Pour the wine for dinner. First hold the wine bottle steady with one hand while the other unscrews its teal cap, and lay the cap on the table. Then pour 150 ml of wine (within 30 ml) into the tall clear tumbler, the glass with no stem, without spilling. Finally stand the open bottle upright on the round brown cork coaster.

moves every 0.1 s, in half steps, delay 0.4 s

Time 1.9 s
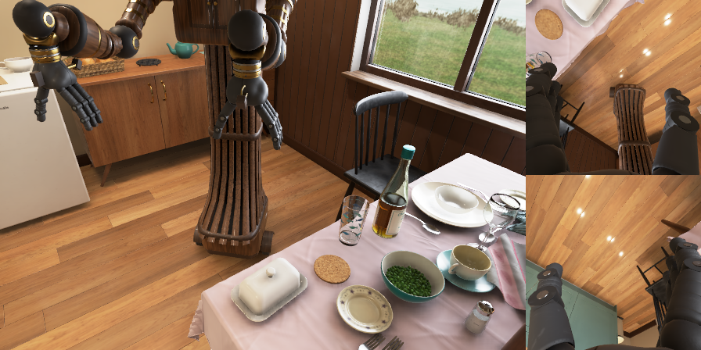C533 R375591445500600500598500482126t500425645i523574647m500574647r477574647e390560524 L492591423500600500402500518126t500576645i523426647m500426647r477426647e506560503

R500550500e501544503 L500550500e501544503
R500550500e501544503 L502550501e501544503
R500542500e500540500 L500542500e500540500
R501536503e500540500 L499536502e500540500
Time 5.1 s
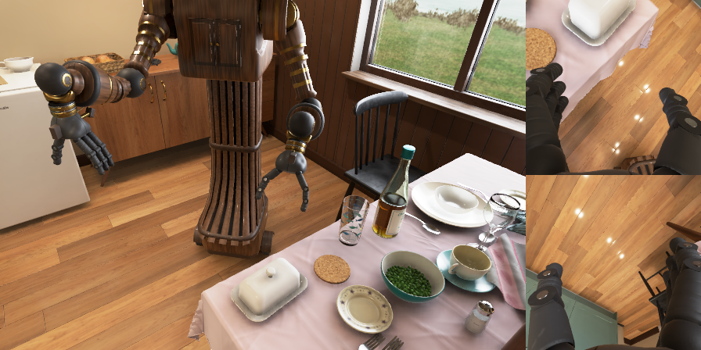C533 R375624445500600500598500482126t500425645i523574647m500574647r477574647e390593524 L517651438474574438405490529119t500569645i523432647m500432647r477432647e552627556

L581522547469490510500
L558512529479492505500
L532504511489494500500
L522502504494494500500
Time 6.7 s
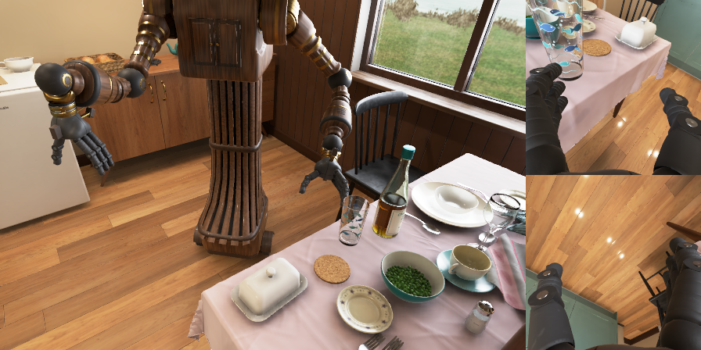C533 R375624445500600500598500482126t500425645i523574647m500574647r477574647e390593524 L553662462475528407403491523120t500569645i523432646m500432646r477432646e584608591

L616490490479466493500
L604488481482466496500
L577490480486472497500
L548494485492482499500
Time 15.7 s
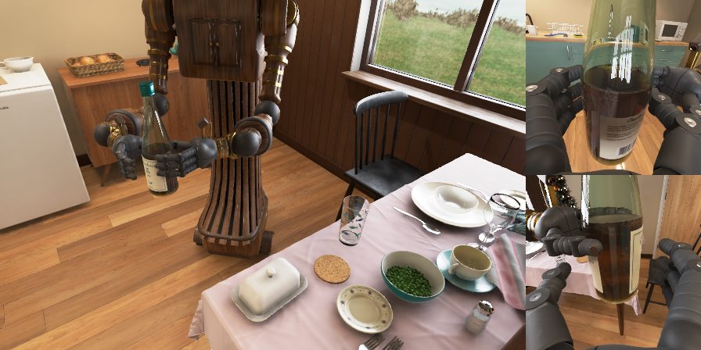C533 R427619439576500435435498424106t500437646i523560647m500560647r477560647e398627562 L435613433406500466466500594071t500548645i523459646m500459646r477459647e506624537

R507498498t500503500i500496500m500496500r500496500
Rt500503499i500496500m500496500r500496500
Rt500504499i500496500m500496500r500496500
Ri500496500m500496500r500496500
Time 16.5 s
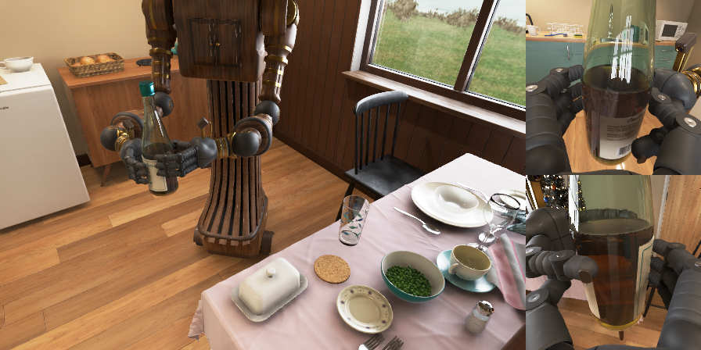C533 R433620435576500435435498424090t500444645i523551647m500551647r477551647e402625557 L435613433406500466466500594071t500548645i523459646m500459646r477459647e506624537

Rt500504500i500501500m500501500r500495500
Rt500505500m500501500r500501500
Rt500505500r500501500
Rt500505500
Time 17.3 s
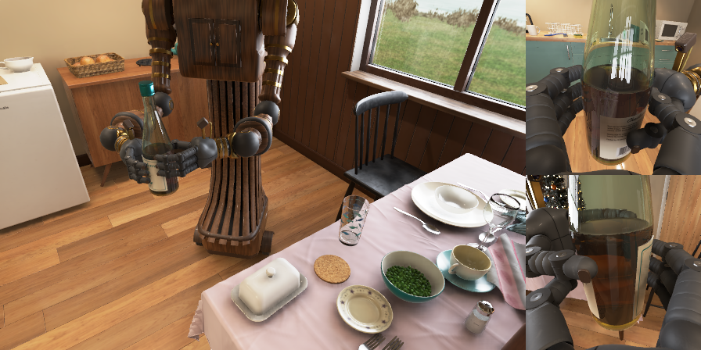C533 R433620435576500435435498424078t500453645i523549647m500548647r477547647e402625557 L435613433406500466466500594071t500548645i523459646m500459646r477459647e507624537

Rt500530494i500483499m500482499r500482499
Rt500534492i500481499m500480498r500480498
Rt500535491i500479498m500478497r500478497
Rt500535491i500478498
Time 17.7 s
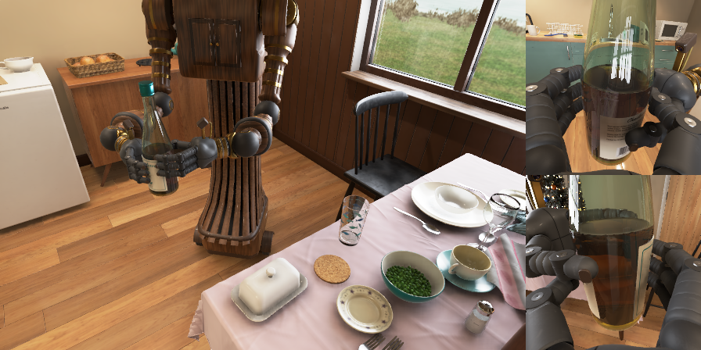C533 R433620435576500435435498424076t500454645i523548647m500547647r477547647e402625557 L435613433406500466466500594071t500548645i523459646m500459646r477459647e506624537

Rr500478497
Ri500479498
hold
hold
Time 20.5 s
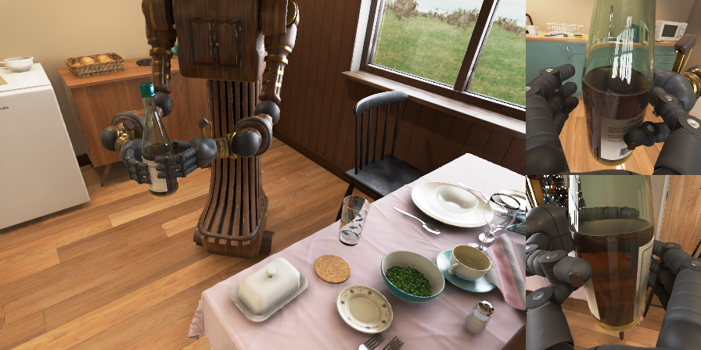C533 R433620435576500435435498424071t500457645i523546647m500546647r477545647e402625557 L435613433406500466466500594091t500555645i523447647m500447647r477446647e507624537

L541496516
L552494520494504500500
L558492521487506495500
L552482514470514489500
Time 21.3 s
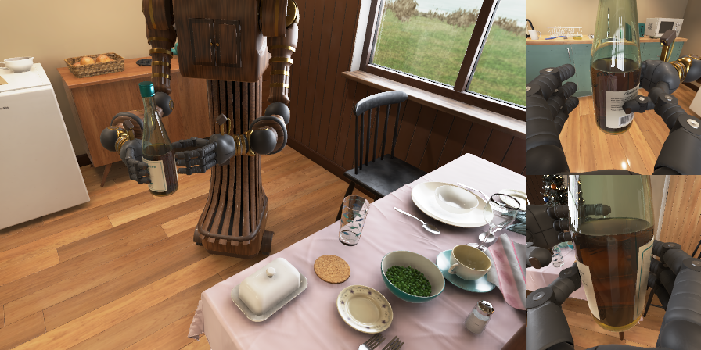C533 R433620435576500435435498424071t500457645i523546647m500546647r477545647e402625557 L449611438404501472472513595091t500555645i523447647m500447647r477446647e519626538

R476496479500492517500 L501460492423536477500
R468494472503490522500 L501460492423538479500
R464494468503488527500 L501460490424540482500
R463494466503488529500 L501460485424540482500
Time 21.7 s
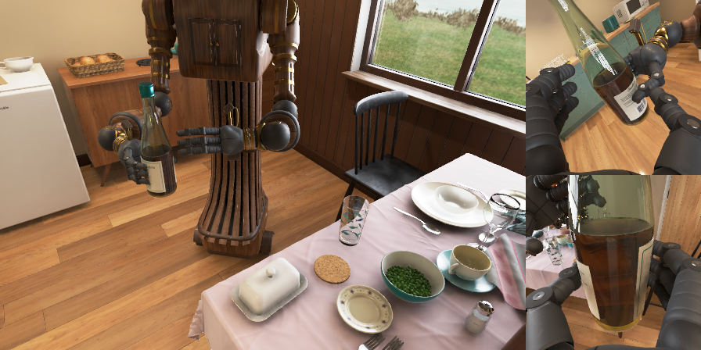C533 R432620433577502436436497423071t500457645i523546647m500546647r477545647e401624556 L452604437401508492498560580091t500555645i523447647m500447647r477446647e522620527

R461494465503490527500 L502458482424540482500
R461492465501490526500 L503454480424540482500
R461492467501488528500 L502452475424540482500
R464492468503488527500 L502450471424540482500
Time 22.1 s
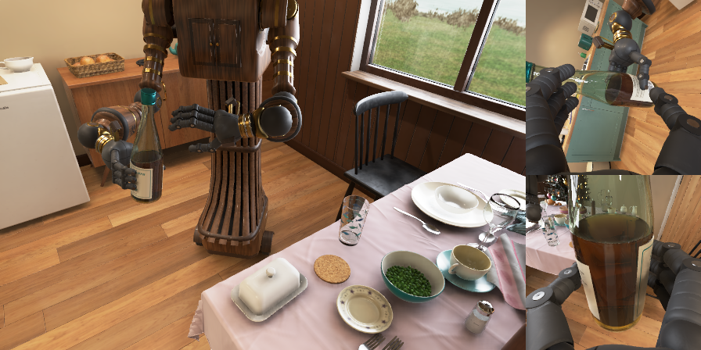C533 R425621426580518443444487418071t500457645i523546647m500546647r477545647e395617546 L452596435404524512527592529091t500555645i523447647m500447647r477446647e519607512

R466492469502490524500 L499448468424542480500
R473490476502492520500 L499446468426542480500
R481490487502496513500 L496442469426544480500
R489490494500498506500 L492442470427546479500
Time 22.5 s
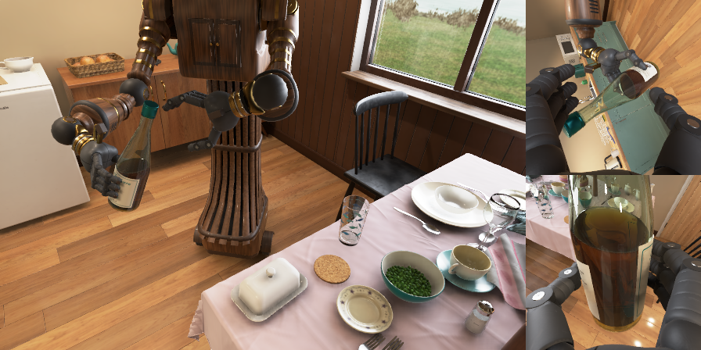C533 R415621417579537452457478413071t500457645i523546647m500545647r477545647e387600530 L453586428416550520538582457091t500555645i523447647m500447647r477446647e513586498

L487440470430548477500
L481444474436548477500
L477450481442548479500
R501492504500500500500 L479462488453540483500
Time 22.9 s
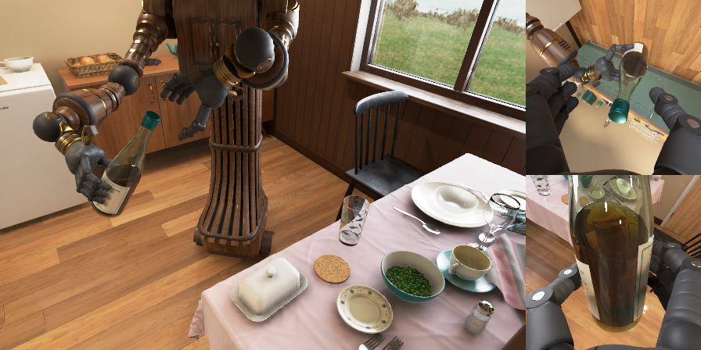C533 R411622413577546455463475410071t500457645i523546647m500545647r477545647e385591524 L453576421429569513527545415091t500555645i523447647m500447647r477446647e508572492

L484474497469528487500
L491486501483516494500
L497492503
L501498503498500499500
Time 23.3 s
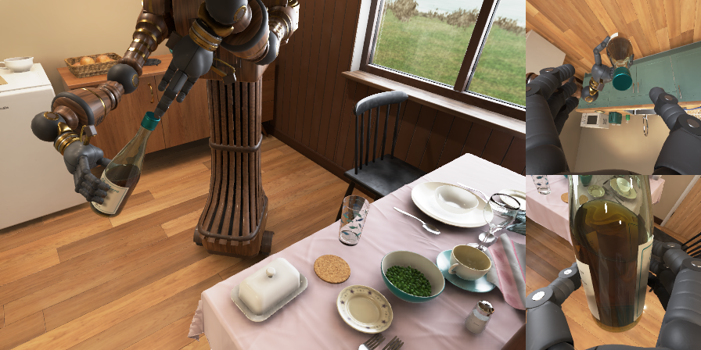C533 R411621413577546456463475410071t500457645i523546647m500545647r477545647e385589523 L448565415445583500493495400091t500555645i523447647m500447647r477446647e499553491

hold
L501496504
hold
hold
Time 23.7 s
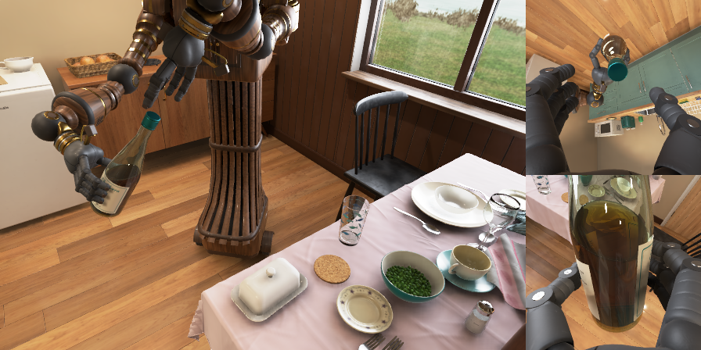C533 R411621413577546456463475410071t500457645i523546647m500545647r477545647e385589523 L447564414448585497485488402091t500555645i523447647m500447647r477446647e497551491

L502496507
hold
hold
hold
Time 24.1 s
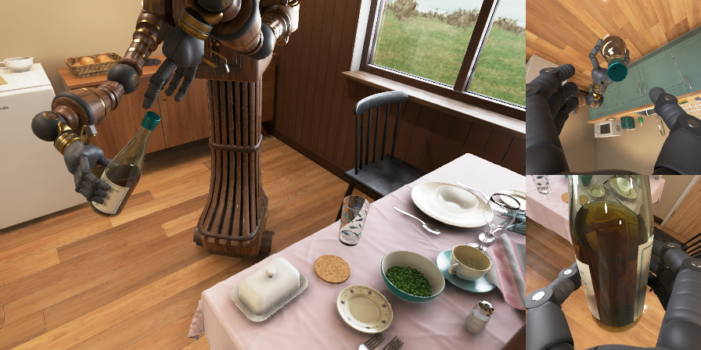C533 R411621413577546456463475410071t500457645i523546647m500545647r477545647e385589523 L447564414448585497485488402091t500555645i523447647m500447647r477446647e497551491

L499502502502500501500t500491500i500509500m500509500r500508500
L496510499t500487500i500512500m500512500r500511500
L492520497504498501500i500512500m500512500r500511500
L489528496508496503500i500511500m500511500r500512500
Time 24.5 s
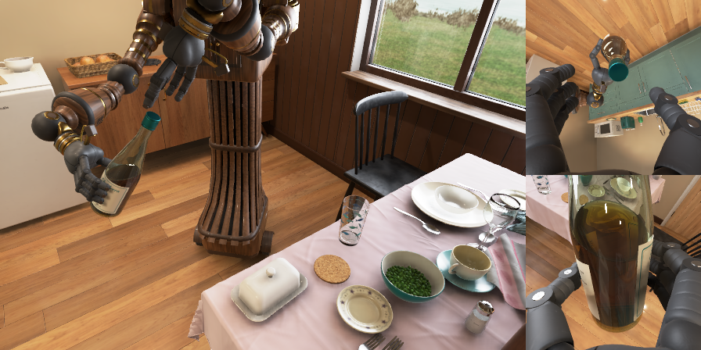C533 R411621413577546456463475410071t500457645i523546647m500545647r477545647e385589523 L447564415448585497485488402091t500555645i523447647m500447647r477446647e497552491

L487532495506496502500t500496500i500505500m500505500r500505500
L485530499504498501500t500495500i500504500m500504500r500505500
L484526503t500503500i500502500m500502500
L484522503t500494499i500507499m500507499r500507499
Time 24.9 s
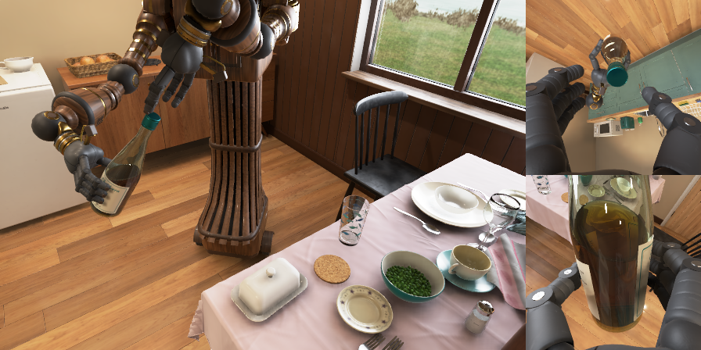C533 R411621413577546456463475410071t500457645i523546647m500545647r477545647e385589523 L445568413447584500487492401067t500544645i523460647m500460647r477459647e497550491

L488516504t500497500i500501500m500501500r500502500
L494508504t500491500i500503500m500503500r500504500
L499502504t500497500i500498500m500498500r500498500
Lt500499500
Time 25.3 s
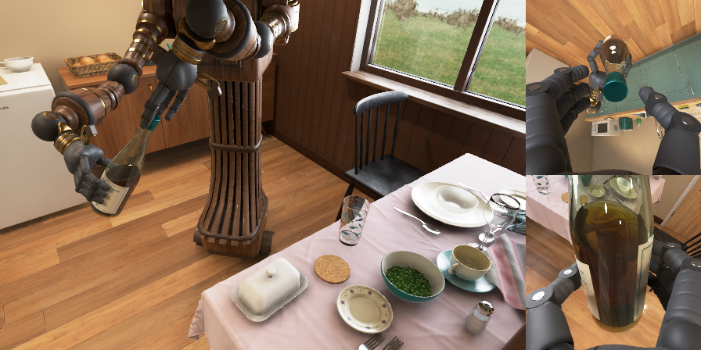C533 R411621413577546456463475410071t500457645i523546647m500545647r477545647e385589523 L441575413446584501488494401061t500543645i523464646m500464646r477464647e495551491

Li500498500m500498500
hold
Lt500491500i500509500m500509500r500510500
Lt500482501i500509502m500509502r500510502
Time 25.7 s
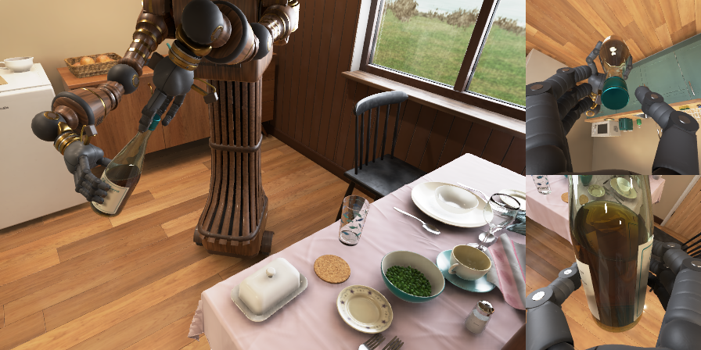C533 R411621413577546456463475410071t500457645i523546647m500545647r477545647e385589523 L440577413446584501488493401054t500537645i523465646m500465646r477465647e495551492

Lt500474496i500511501m500518496r500511501
Lt500474494i500512500m500518495r500512500
Lt500473490i500513499m500518495r500514499
Lt500472487i500513498m500518494r500514498
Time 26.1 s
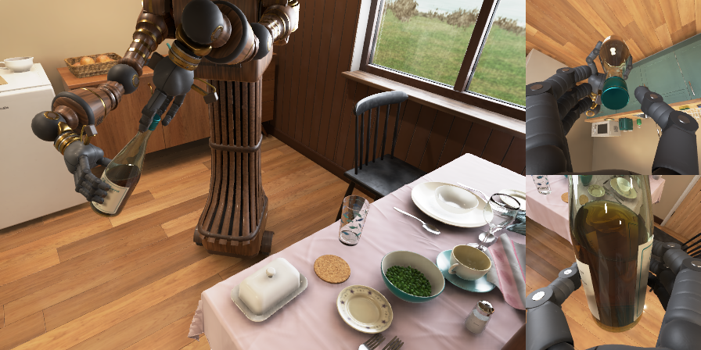C533 R411621413577546456463475410071t500457645i523546647m500545647r477545647e385589523 L440577413446584501488493401043t500531645i523470647m500470647r477470647e495551492

Lt500472486i500513498r500514498
Lt500471484i500512498r500511498
R497494501 Lt500471483i500513497r500511497
Lt500471482i500513496r500512495
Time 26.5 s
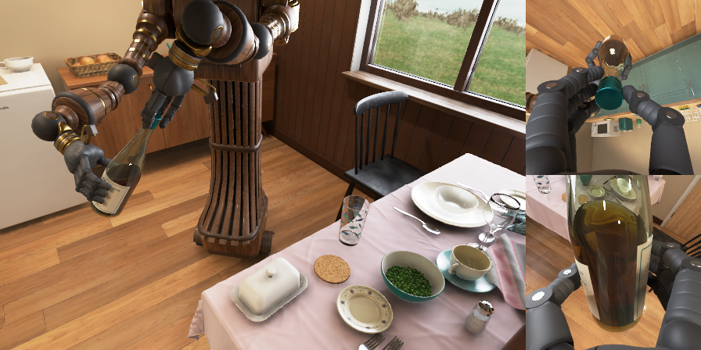C533 R411621413577546456464474410071t500456645i523545647m500545646r477545647e385590523 L440577412446584501488493401027t500517644i523484647m500472647r477485647e495551492

Lt500471481i500514494r500512494
hold
hold
L503496503502494501500
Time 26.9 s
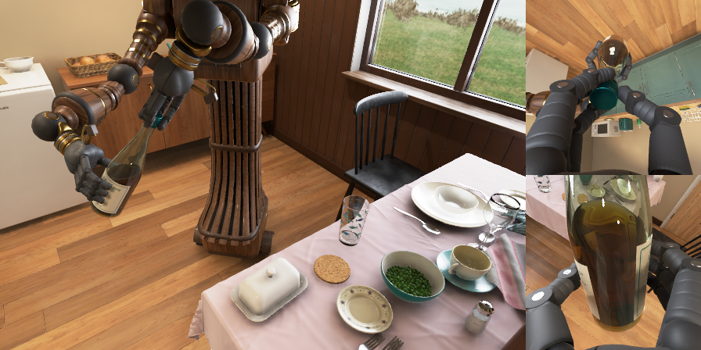C533 R411621413577546456465473410071t500456645i523545647m500545646r477545647e385589523 L440577413446584501488494401027t500512643i523496645m500468647r477497644e495551492

L503496503506486500500
L505496504513480500500
L504496506515476501500
L505496504517472500500i500491503r500490504
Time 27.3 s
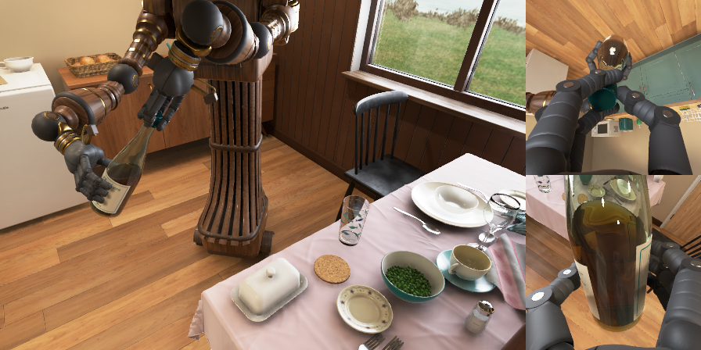C533 R411621413577546456465472410071t500456645i523545647m500545646r477544647e385590523 L440577412446584501489494401027t500512642i523502642m500467646r477502641e495551492

L505496504519468500500i500486505r500484506
L505496504522466499500i500485505m500527492r500483506
L506498506523464500500t500477485i500484505m500531492r500484505
Ri500482498m500481498 L506496506525460500500t500479486i500489503m500533491r500490503
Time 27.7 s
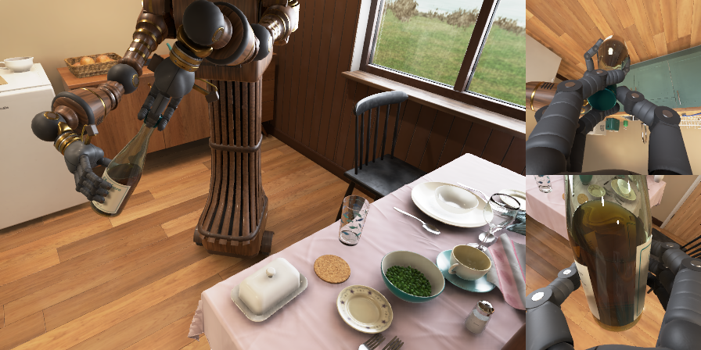C533 R411621413577546456465473410071t500456645i523545647m500545646r477544647e385589523 L441577413446584501504504400026t500510641i523503641m500467647r477502641e495552492

L506498506528454499500t500480487i500498501r500497502
L506498506534444499500
L506498508540434499500
L507498511547426498500
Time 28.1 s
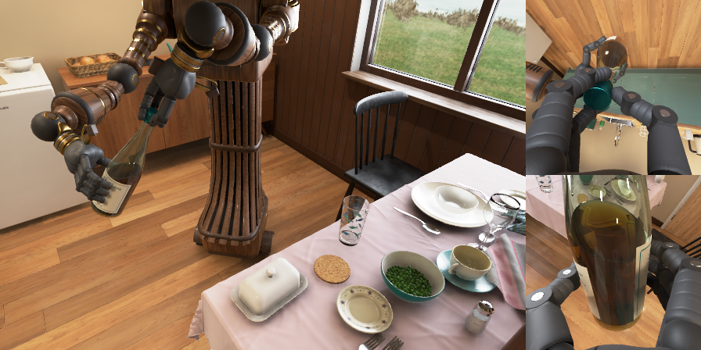C533 R411621413577546457466472410071t500455645i523544647m500544646r477544647e385589523 L441578413445584502528520406026t500506639i523487647m500462647r477488647e495552492

L506498513552420497500
L506496513554416498500
L504496512554414498500
L502496511554414498500
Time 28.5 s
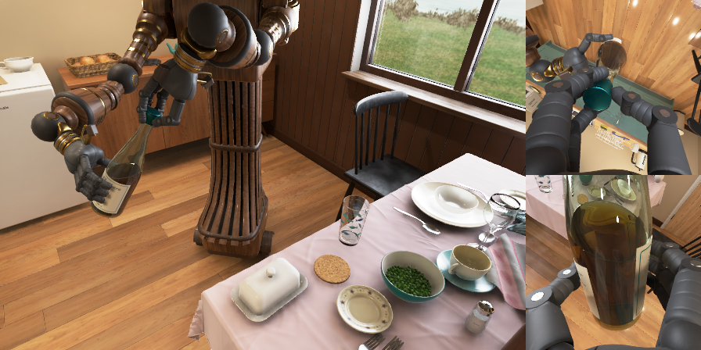C533 R411621413577546456465473410071t500455645i523544647m500544646r477544647e385589523 L442578414445584501568546443026t500506639i523486648m500462647r477489647e496556492

L502494513554416498500
L500494513554416498500
L498492512556416498500
L498492512556416498500
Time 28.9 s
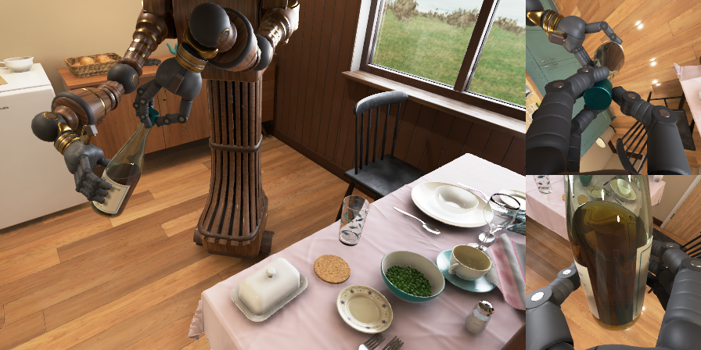C533 R411621413577546456464474410071t500456645i523545647m500544646r477544647e385589523 L443578415445584501583554516026t500506640i523486648m500462647r477490647e496560492

L498492512554418498500
L497492509556418498500
L495490507556418498500
L494490506556418498500
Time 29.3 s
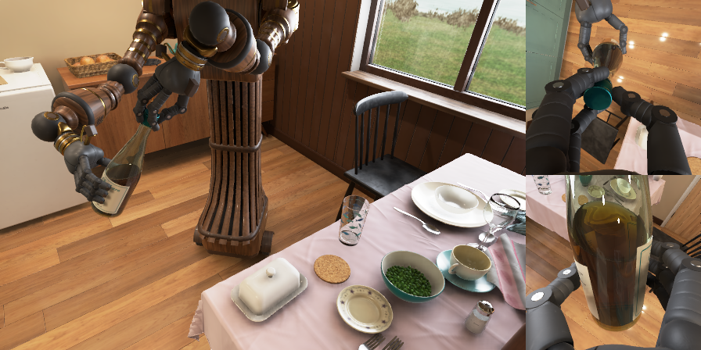C533 R411621413577546456464475410071t500456645i523545647m500544646r477544647e385589523 L442578417445583500550533580026t500506640i523486648m500462647r477489647e495563493

L494490504556418498500
L495490502556418498500
L495490502556418498500
L496490501555418500500
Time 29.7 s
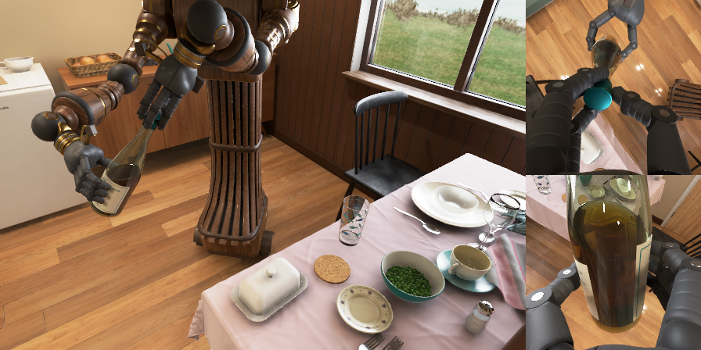C533 R411621413577546456464475410071t500455645i523545647m500544646r477544646e385589523 L441577417445584500491494599026t500505640i523486648m500462647r477489647e494562493

L496492499555416500500
L498494499557416501500
L498492499555418500500
L501494498555418500500
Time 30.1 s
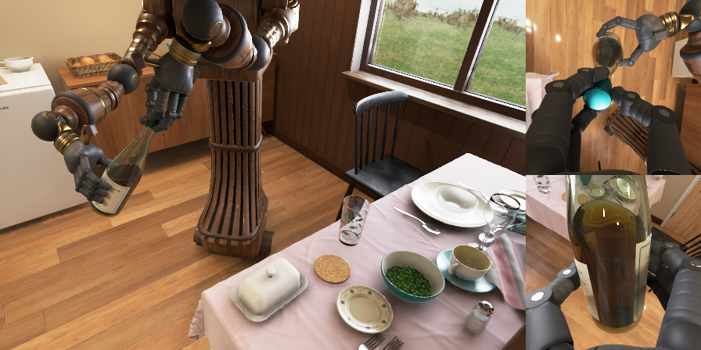C533 R411621413577547456464474410071t500455645i523545647m500544646r477544646e385589523 L439576416446584500436459565026t500505640i523486648m500462647r477489648e493559493

L503496497554416502500t500481488r500501500
L503496497554416502500r500503499
L505498498553420500500t500481489r500504499
L506498500545434499500r500504499
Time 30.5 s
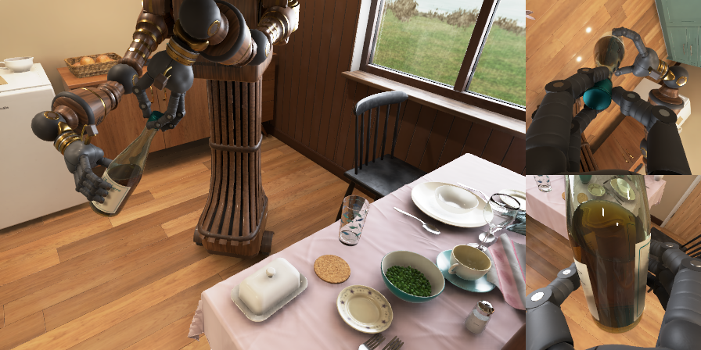C533 R411621413577547456465473410071t500455644i523544647m500544647r477544646e385589523 L439575415446584501416446494026t500505640i523486648m500462647r477489648e493555492

L504498501532450501500r500504499
L503496503517472500500t500480488
L504494506
L506492506
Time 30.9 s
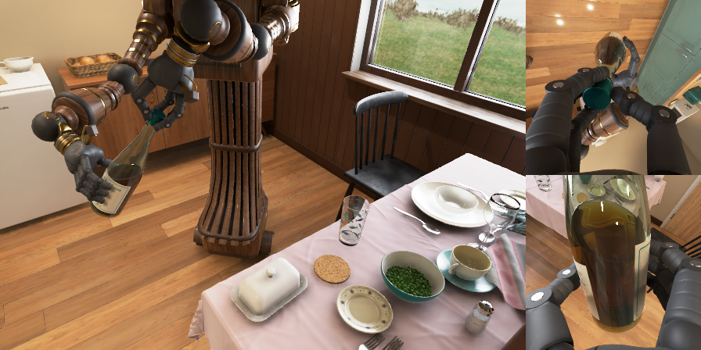C533 R411622413577546456465472410071t500455644i523544647m500544647r477544646e385590523 L440575413446584501438461431025t500506640i523486648m500463647r477491647e494551492

L507492505
hold
hold
hold
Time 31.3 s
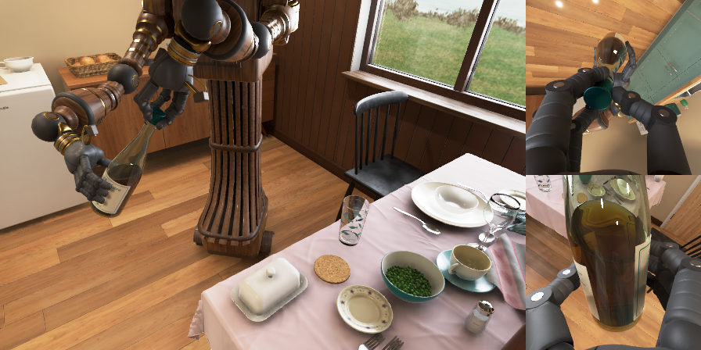C533 R411622413577546456465472410071t500455644i523544647m500544647r477544646e385590523 L440575413446584501448467422025t500506640i523486648m500463647r477491647e495551492

L506490506
L513482507
L532476505497502501500
L554478504495504502500
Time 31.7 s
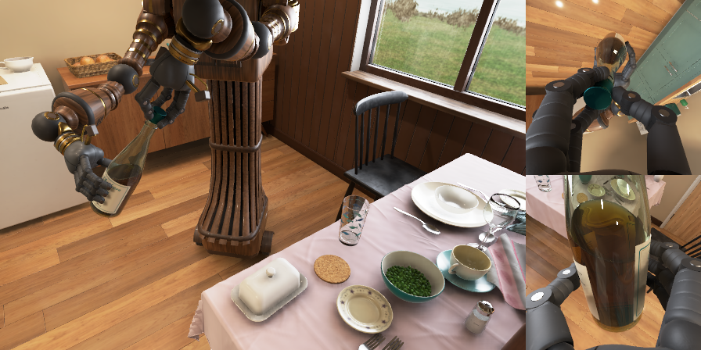C533 R411622413577546456465472410071t500455644i523544647m500544647r477544646e385590523 L440574413446584501448467422025t500506640i523486648m500463647r477491647e495551492

L583504499490508505500
R503492503 L607534497487512506500
R506492506501502496500 L614558502485514505500
R509492512500504494500 L611568509484514503500
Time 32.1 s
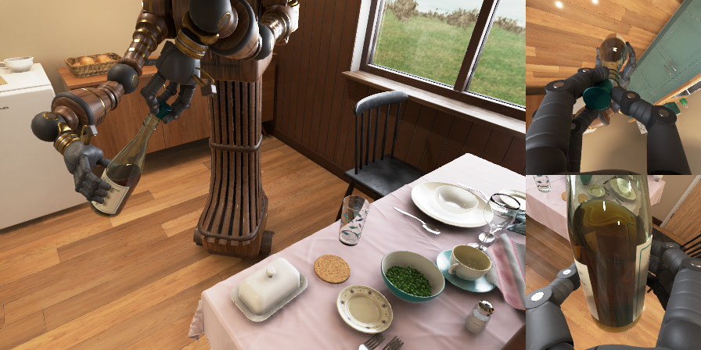C533 R410621413577546456464474410071t500455644i523545647m500544647r477544646e385589523 L447570413445584500447465423025t500505640i523486648m500462647r477491647e498553491

R514492522498506487500 L603572519485514501500
R520490528496508482500 L598574528485514501500
R524490534497508478500 L596576536485516499500
R528488535498508476500 L594576539489516496500
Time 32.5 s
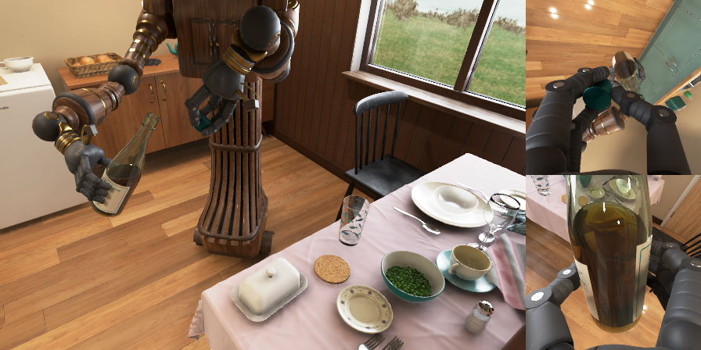C533 R411621414577545455462476411071t500455644i523545647m500544647r477544646e385590523 L468580412442582496442456431025t500505640i523486648m500462647r477491647e509567491

R530488534498510476500 L593576543489516494500
R530490534498510476500 L591576549490518492500
R530490536497510473500 L590574553493518491500
R530488536497510473500 L590570557493518489500
